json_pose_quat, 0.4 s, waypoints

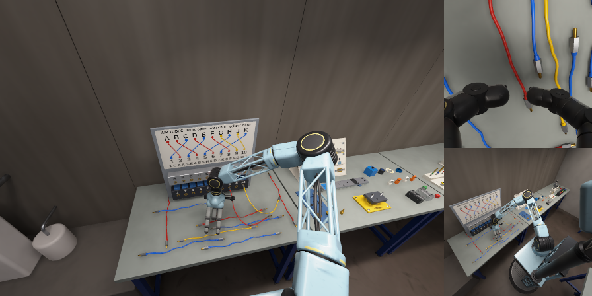R 638 136 96, -4 5 -100, -96 26 5, 19, tips 0 -22 158, 30 124 157, 0 20 160, -30 125 156. Base. Head -9 36. Camera 27 190 1005, 80 -12 -58, -15 -99 0
{"arm": {"position": [0.638, 0.136, 0.096], "rotation": [0.001, 0.608, -0.793, -0.030], "gripper": 0.019, "thumb": [0.000, -0.022, 0.158], "index": [0.030, 0.124, 0.157], "middle": [0.000, 0.020, 0.160], "ring": [-0.030, 0.125, 0.156]}, "base": [0.000, 0.000, 0.000], "head": [-0.151, 0.621]}

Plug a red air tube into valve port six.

{"arm": {"position": [0.627, 0.204, 0.115], "rotation": [-0.006, 0.751, -0.660, 0.001], "thumb": [0.000, -0.023, 0.158], "index": [0.030, 0.124, 0.156], "middle": [0.000, 0.020, 0.161]}, "head": [-0.154, 0.622]}
